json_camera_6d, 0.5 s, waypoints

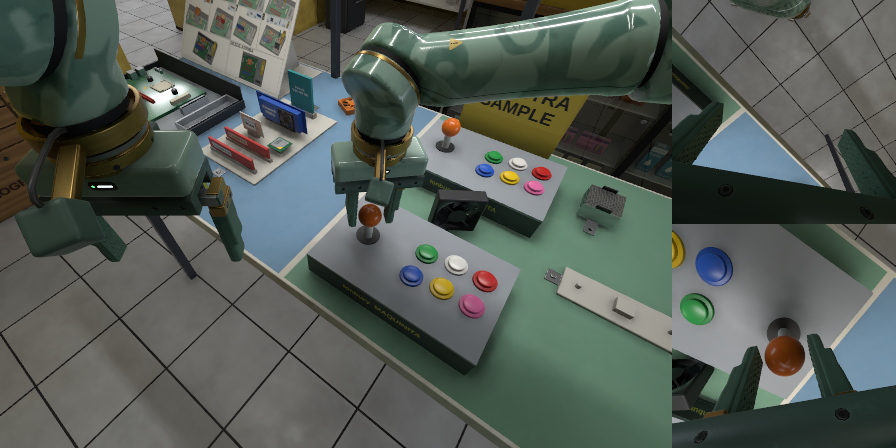R 51 -13 482, 0 63 78, -99 10 -8, 44. L -160 23 321, 0 63 78, -100 0 0, 110. Base. Camera 464, 0 -63 -77
{"right": {"position": [0.051, -0.013, 0.482], "rotation": [0.127, 0.772, -0.623, -0.992, 0.096, -0.084], "gripper": 0.044}, "left": {"position": [-0.160, 0.023, 0.321], "rotation": [0.001, 0.775, -0.632, -1.000, 0.003, 0.001], "gripper": 0.110}, "base": [0.000, 0.000, 0.000]}

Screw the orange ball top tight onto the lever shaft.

{"right": {"position": [0.051, -0.013, 0.482], "rotation": [-0.548, 0.650, -0.526, -0.837, -0.429, 0.340], "gripper": 0.029}, "left": {"position": [-0.159, 0.023, 0.321], "rotation": [0.001, 0.776, -0.631, -1.000, 0.002, 0.001], "gripper": 0.110}, "base": [0.000, 0.000, 0.000]}
